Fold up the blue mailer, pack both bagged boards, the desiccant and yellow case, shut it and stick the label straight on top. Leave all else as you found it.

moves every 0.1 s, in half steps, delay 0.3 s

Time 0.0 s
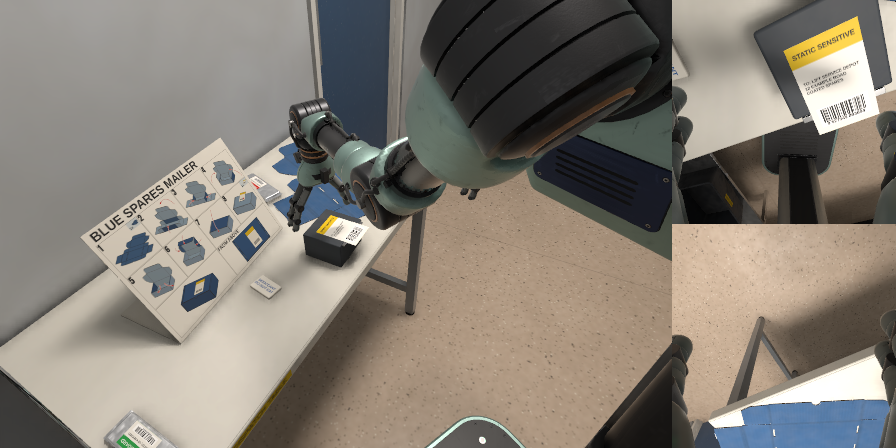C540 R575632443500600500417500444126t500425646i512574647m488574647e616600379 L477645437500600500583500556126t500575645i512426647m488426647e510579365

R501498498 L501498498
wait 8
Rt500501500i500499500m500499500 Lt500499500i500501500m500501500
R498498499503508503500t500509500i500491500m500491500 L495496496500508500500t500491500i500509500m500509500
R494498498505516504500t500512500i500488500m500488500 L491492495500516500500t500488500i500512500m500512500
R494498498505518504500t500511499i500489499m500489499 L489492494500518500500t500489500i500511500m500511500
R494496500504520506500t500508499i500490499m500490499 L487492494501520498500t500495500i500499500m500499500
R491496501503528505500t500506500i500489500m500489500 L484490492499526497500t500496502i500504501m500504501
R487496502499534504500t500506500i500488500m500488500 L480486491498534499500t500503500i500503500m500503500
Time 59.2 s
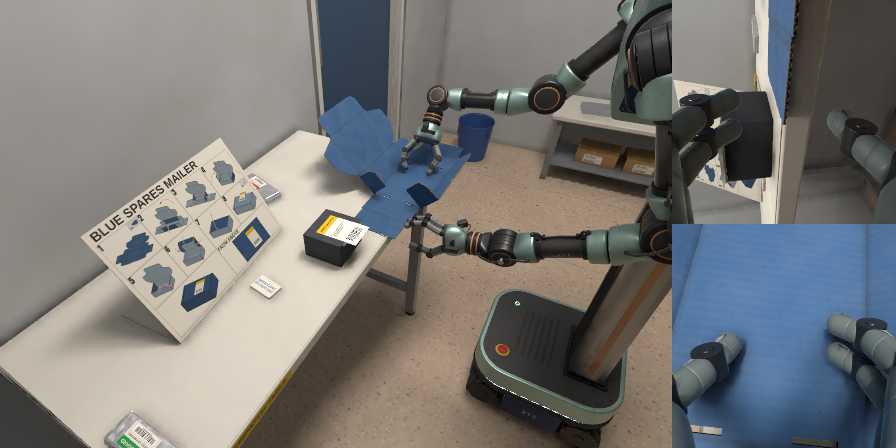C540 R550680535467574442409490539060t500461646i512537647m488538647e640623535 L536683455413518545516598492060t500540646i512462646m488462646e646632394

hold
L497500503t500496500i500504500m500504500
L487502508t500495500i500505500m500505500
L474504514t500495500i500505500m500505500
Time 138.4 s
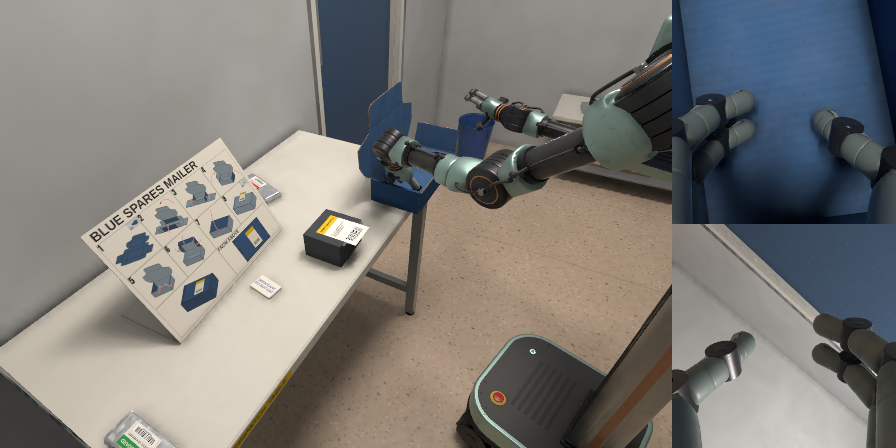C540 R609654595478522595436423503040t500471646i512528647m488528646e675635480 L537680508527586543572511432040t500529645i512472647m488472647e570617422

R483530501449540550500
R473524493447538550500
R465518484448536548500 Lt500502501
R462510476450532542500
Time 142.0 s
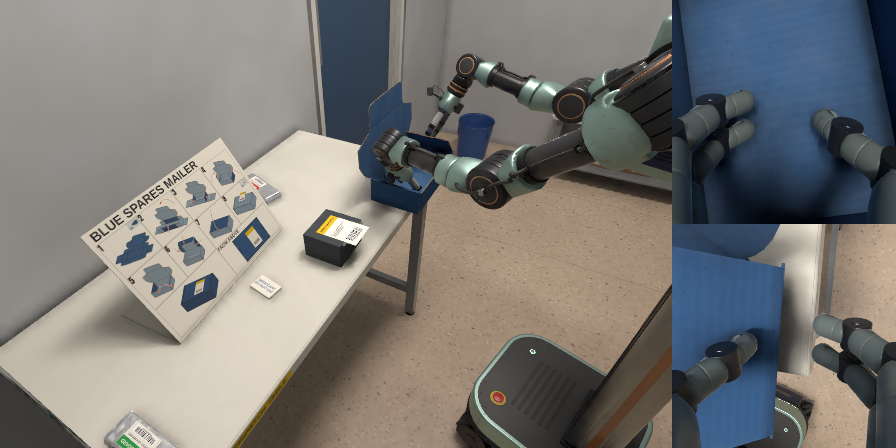C540 R560661551451586488537533587039t500472645i512528647m488528646e643613500 L537680508527586543572511432039t500529645i512472647m488472647e570617421

R487506481491496508500t500498501 Lt500503501
R496502494497498503500
hold
hold
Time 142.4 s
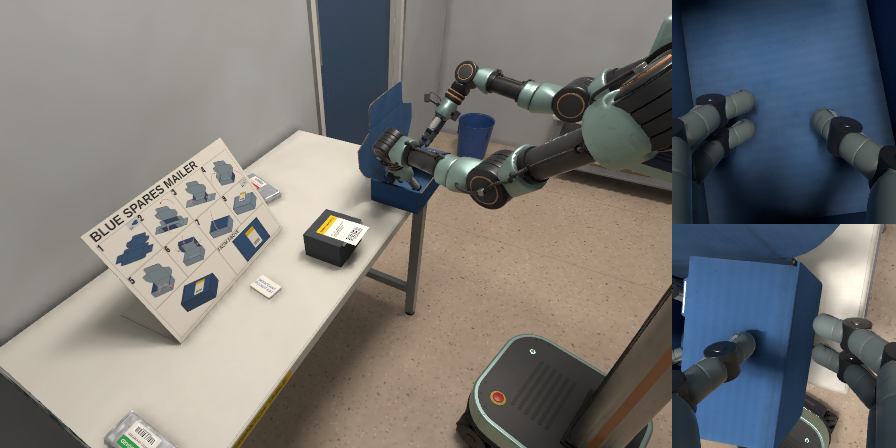C540 R555662545445580477530544585040t500470645i512528647m488528646e643613501 L537680508527586543572511432040t500529646i512472647m488472647e570617421

R498510489513506498500
R495522477524510498500
R487530475525510500500
R482528485522508503500t500501500
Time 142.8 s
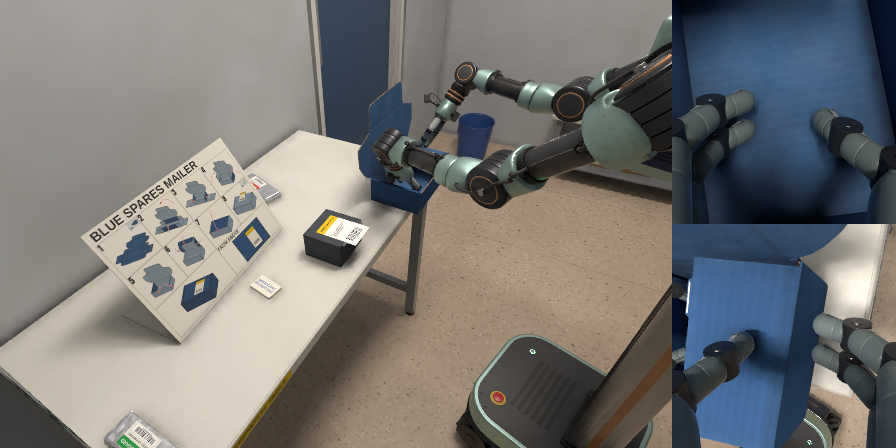C540 R555663545444581481531541586041t500470646i512528647m488528646e643615499 L537680508527586542572511432040t500529646i512472647m488472647e570617421

R487520494514506503500
Lt500503500
hold
hold
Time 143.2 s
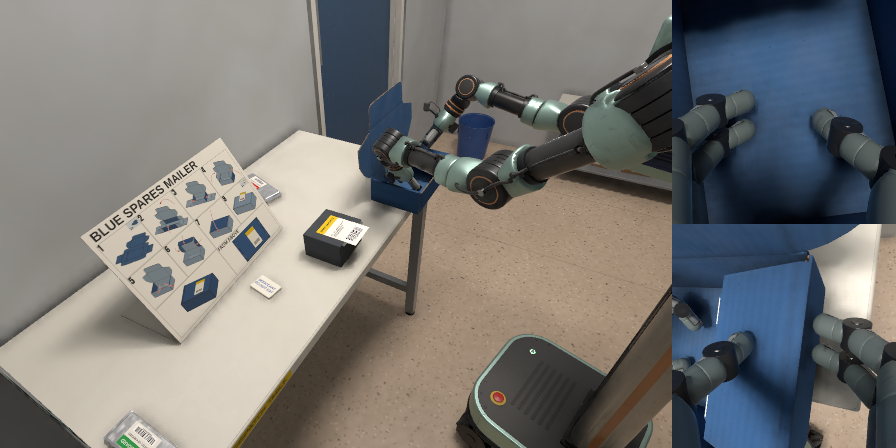C540 R552668541443582497536528589041t500470646i512528647m488528646e644621489 L537680508527586543572511432039t500529646i512472647m488472647e570617422

Rt500501500
R498504499502502501500t500502500
R491520501514506503500 Lt500502502
R483538501525512506500
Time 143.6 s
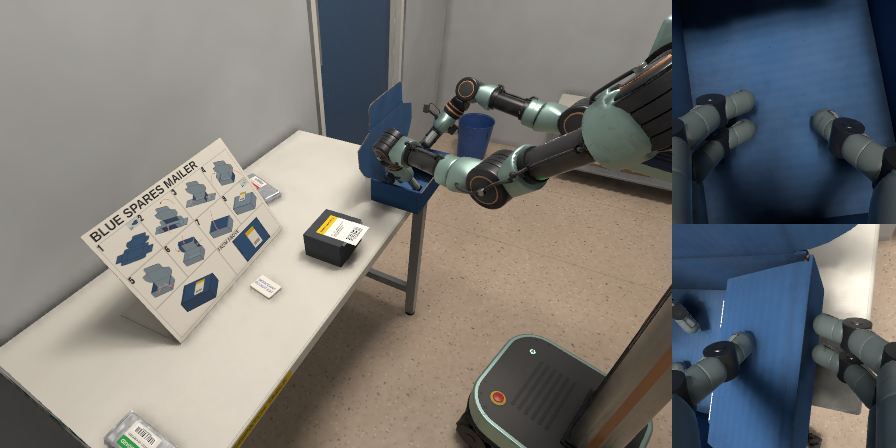C540 R552668541443582497536528589041t500470646i512528647m488528646e644621489 L537680508527586543572511432040t500529645i512472647m488472647e570617422

R480546502525512506500
R482546504521510507500
R488530504513506506500
hold
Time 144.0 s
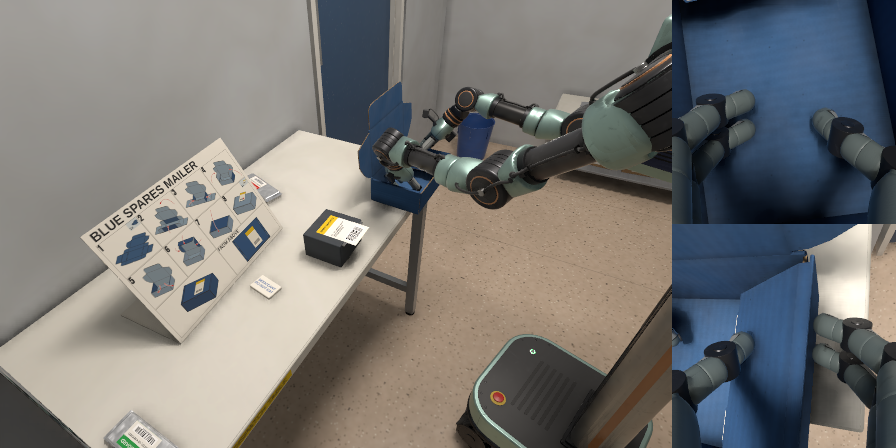C540 R549675542440579514541516590041t500470646i512528647m488528646e644624483 L537680508527586543572511432039t500528645i512472647m488472647e570617421

Rt500502500m500500501 Lt500503501
Ri500499500
hold
R501500504503500499500t500510497i500492498m500492498
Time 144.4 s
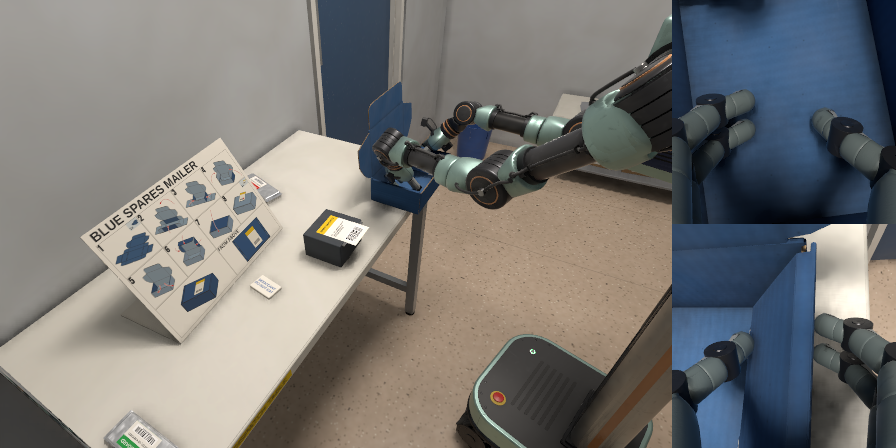C540 R548678543438577518543514589041t500471646i512529647m488529647e644624481 L537680508527586543572511432039t500529645i512472647m488472647e570617422

R504500508504502499500t500520494i500485496m500485496
R503500510504504501500t500526490i500480494m500481494
R502498507504504501500t500519492
R503496505504502501500t500515494i500483495m500484495
R502496507503500503500t500517494i500483495m500484495
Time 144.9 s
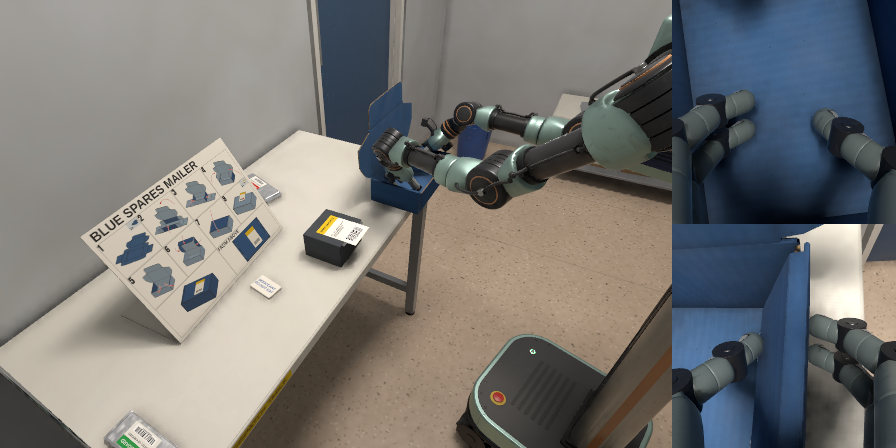C540 R549679544439576520544512589021t500483643i512521645m488521645e644625481 L537680508527586543572511432040t500529645i512472647m488472647e570617422

R504496508503500503500t500518493m500484495
R504496508503500503500t500519492i500484494
R502496507503500503500
R500496506503500503500
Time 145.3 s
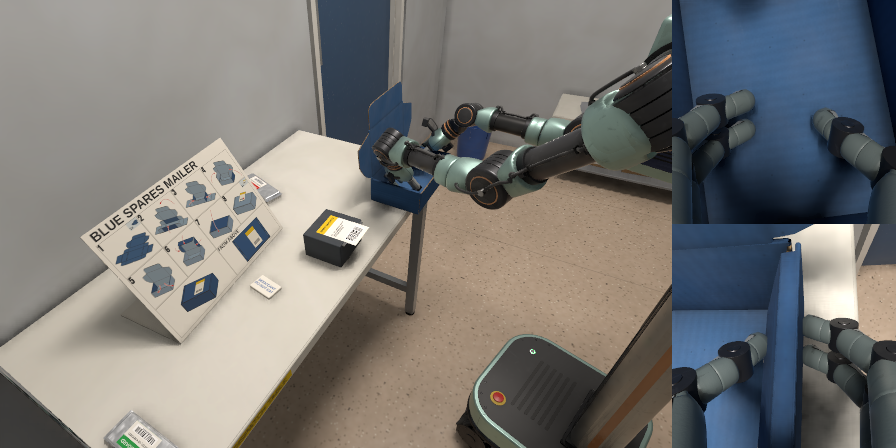C540 R549678545437575522544511589019t500481644i512518645m488518645e645625480 L537680508527586543572511432040t500529645i512472647m488472647e570617421

R500496506503500503500
Lt500503502
hold
hold
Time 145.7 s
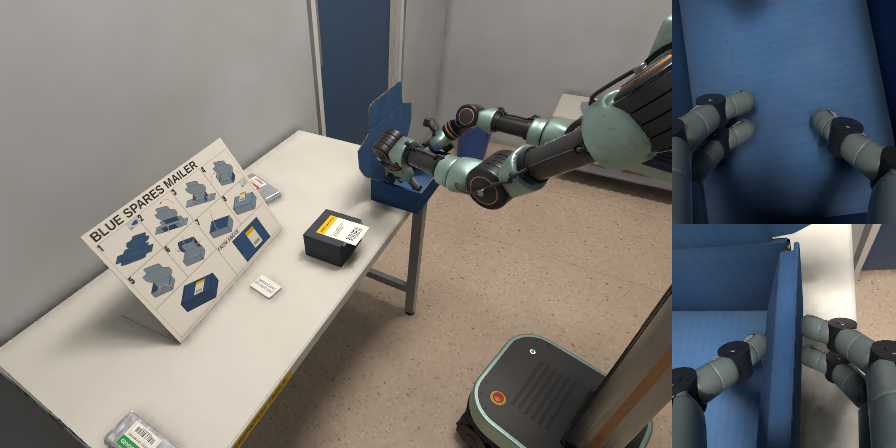C540 R549678545436573523544511589019t500481644i512518645m488518645e646626480 L537680508527586543572511432039t500528645i512472647m488472647e570617422

R503494505497500503500 Lt500504501
R503490505492500506500
R502490507492500506500
R502490507491500508500
R501488504491500508500t500521491i500484494m500485494
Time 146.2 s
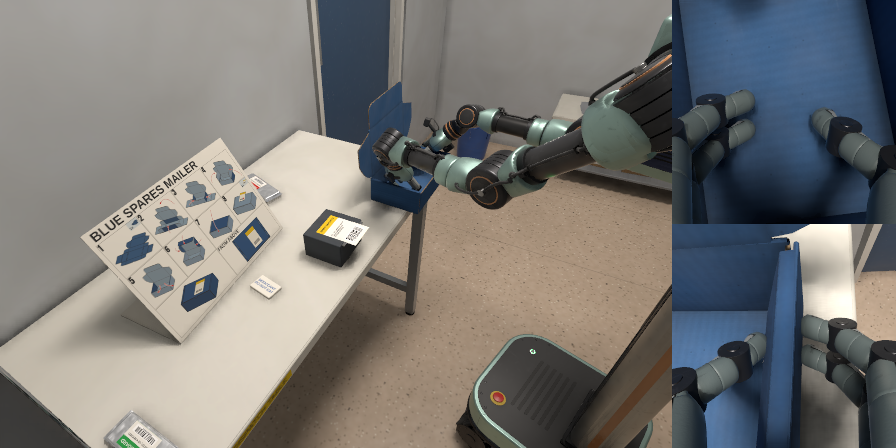C540 R549678545435573521544513589019t500481644i512518645m488518645e647626481 L537680508527586543572511432039t500528646i512472647m488472647e570617422

R501486504491502508500t500520491m500484494
R499488504494502506500
R499490502497500503500t500517492i500485494m500483493 Lm500499501
R501494498
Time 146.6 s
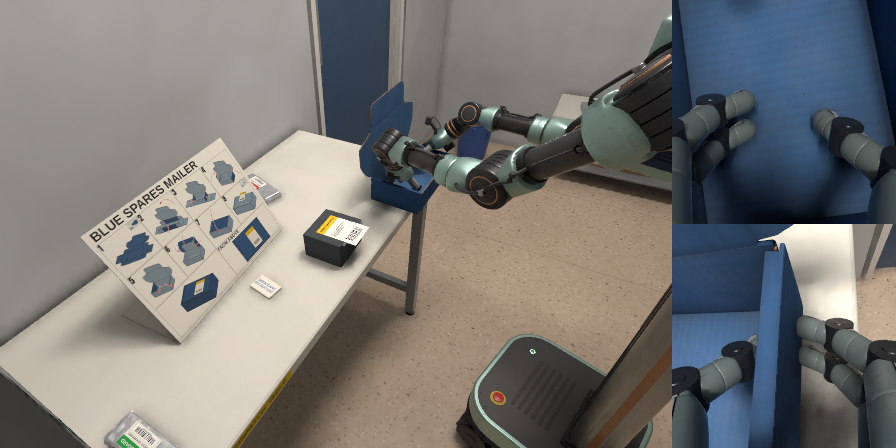C540 R549677546432571516543522587010t500487643i512514644m488516645e648626483 L537680508527586543572512432040t500530646i512472647m488473646e570617421

Rt500514494i500487495m500484494 Lm500498501
R501496498502500501500t500512495i500489496m500487496 Lt500502501
R499498497515498501500t500509497i500491497m500490497
R497502495527498501500t500507498i500494498m500491497
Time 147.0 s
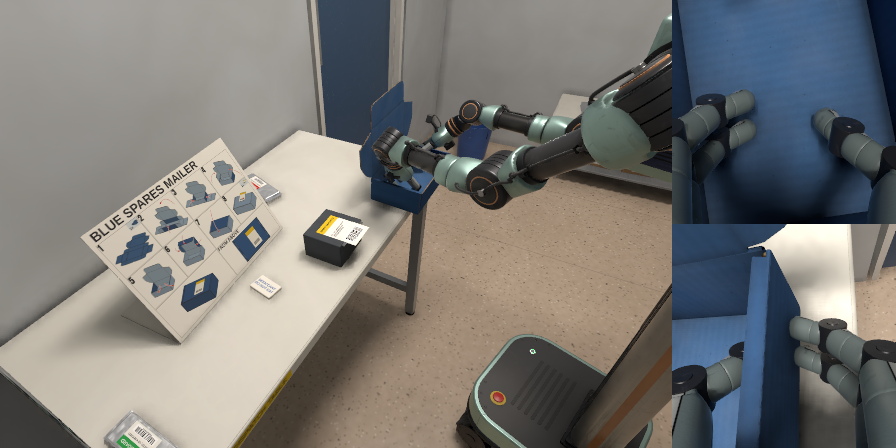C540 R549677546431570515543524587005t500490642i512511644m488513644e648626484 L537680508527586543572512432040t500530646i512472647m488473646e570617421

R499506496521500501500t500505498i500495498m500493497 Lt500502501m500498501
R501510496509500499500t500503499m500494498
R501514498t500502499i500495498m500495498 Lt500503501
R501516496t500504499i500493498m500494499 Lm500501500
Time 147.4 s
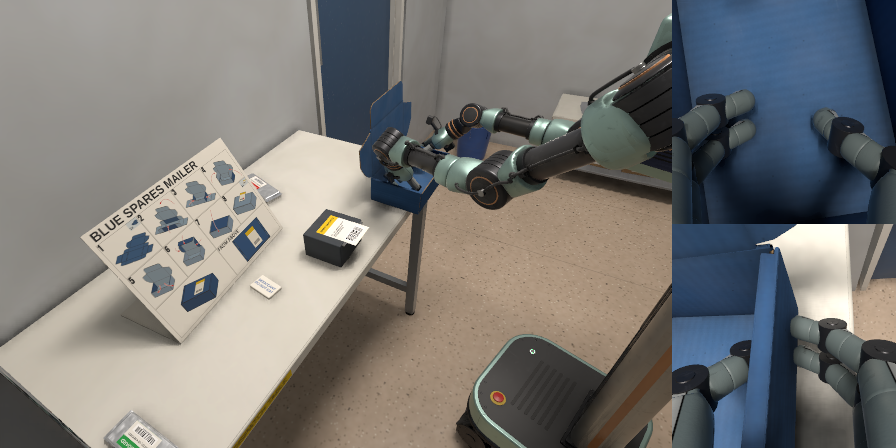C540 R549677546430568524542512590006t500490643i512512645m488513645e649627479 L537680508527586543572511432039t500528645i512472647m488471647e570617421

R501516496t500504499i500494498m500495499 Lm500501499
Ri500495499m500496499 Lt500504501
Rt500504499m500496499 Lt500505501
hold
